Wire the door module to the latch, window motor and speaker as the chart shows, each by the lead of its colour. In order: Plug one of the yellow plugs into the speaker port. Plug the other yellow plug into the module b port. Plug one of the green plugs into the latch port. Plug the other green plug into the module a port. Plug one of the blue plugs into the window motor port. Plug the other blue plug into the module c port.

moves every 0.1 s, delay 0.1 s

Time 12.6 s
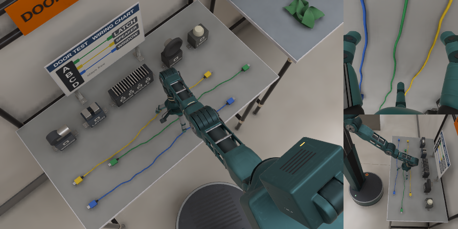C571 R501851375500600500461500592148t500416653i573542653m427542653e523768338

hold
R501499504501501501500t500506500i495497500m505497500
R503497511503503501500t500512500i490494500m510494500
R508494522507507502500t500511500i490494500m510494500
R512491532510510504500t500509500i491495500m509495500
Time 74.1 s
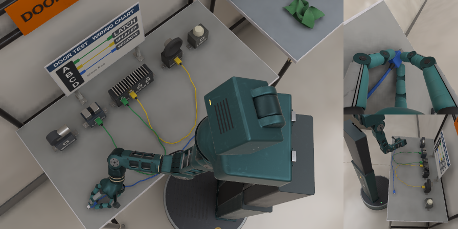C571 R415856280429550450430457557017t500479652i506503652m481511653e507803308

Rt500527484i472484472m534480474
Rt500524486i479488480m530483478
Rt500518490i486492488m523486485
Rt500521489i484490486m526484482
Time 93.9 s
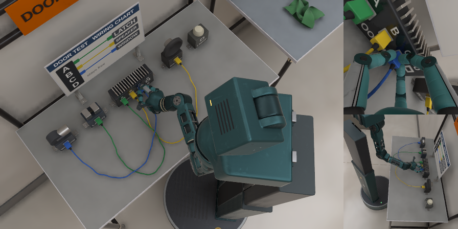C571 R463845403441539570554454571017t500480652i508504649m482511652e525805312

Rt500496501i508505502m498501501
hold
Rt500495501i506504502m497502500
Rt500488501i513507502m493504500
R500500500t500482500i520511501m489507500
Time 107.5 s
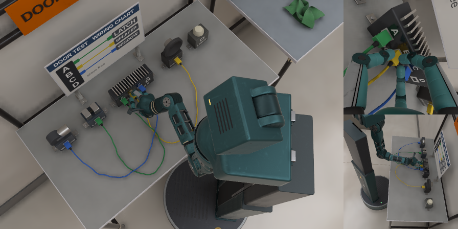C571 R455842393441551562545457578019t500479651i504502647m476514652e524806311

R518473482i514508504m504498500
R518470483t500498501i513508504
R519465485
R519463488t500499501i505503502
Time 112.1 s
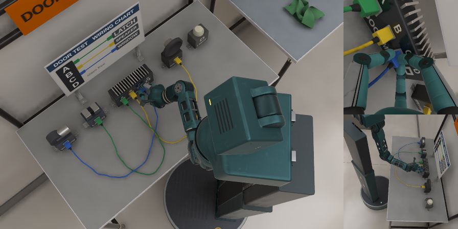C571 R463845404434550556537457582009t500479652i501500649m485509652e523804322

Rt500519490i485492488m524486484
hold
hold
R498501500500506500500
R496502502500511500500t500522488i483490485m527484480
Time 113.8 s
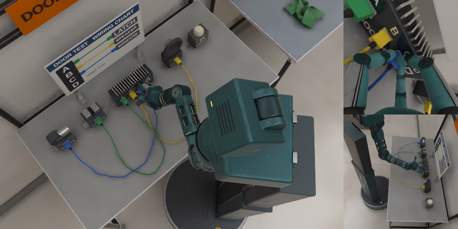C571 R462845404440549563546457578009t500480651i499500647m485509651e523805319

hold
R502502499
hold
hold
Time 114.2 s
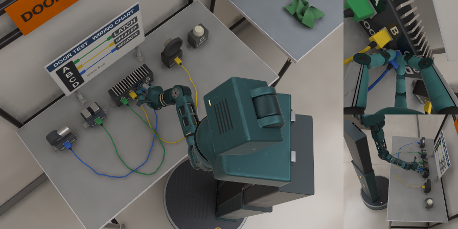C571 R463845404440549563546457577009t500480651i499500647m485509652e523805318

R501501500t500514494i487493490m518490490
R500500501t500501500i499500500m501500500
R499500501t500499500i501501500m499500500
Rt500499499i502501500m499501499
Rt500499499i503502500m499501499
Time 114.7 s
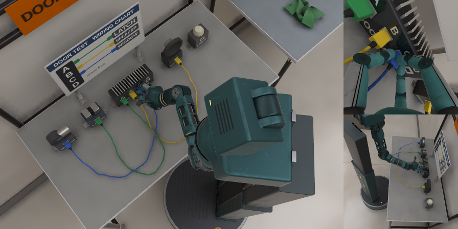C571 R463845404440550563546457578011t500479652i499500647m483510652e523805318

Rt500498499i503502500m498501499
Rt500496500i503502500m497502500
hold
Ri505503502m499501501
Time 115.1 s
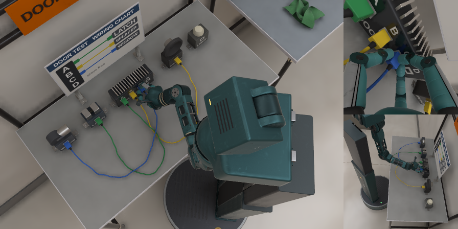C571 R462845404440550563546457578016t500476651i502501647m481511651e523805318

Rt500500501i513507504
Rt500502501i515508505m500500501
R501499499i512507503
R506491494t500502500i510506503
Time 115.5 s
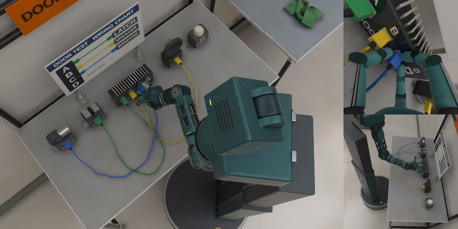C571 R462845404440550563546457578024t500474652i511506649m480512652e523805318

R512483489i510506503
R517478484i506503502
R520475483i501501501
R524471484m499500500
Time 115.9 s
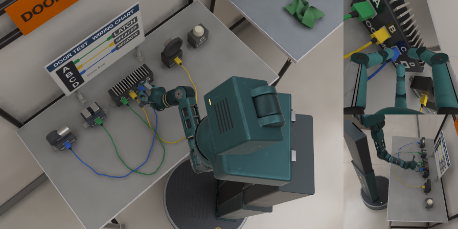C571 R467839400440550563546457578031t500476652i521512652m480512653e525805313

R527469487i499499500
R531466491
R532465495
R528471497
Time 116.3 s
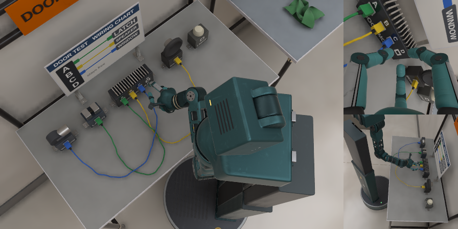C571 R478826394440550563546457578031t500476652i521512653m479512653e527806308

R521479498
R511489499
R503496500
hold
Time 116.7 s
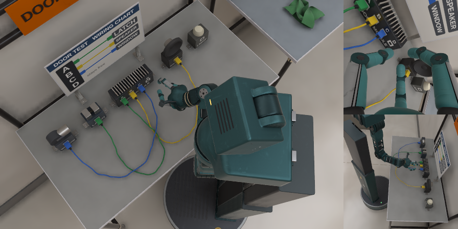C571 R487817393440550563546457578032t500476652i521512653m479512653e527806309

hold
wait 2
R501499501
hold
hold
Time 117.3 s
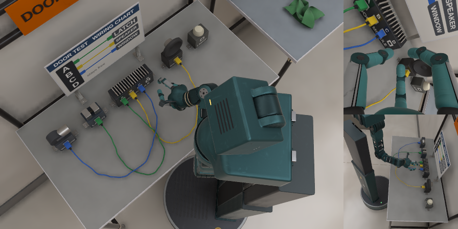C571 R487817393440550563546457578032t500476652i521512653m479512653e527806309

hold
hold
hold
hold
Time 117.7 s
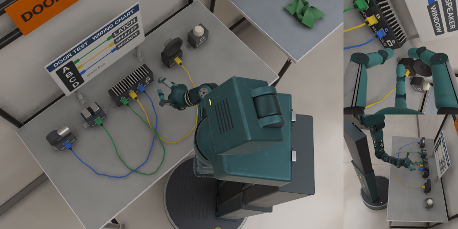C571 R487817393440550563546457578032t500476652i521512653m479512653e527806310

hold
hold
hold
hold
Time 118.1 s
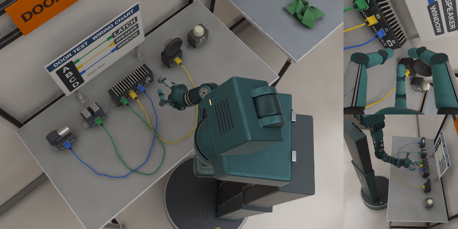C571 R487817393440550563546457578032t500476652i521512653m479512653e527806310

done
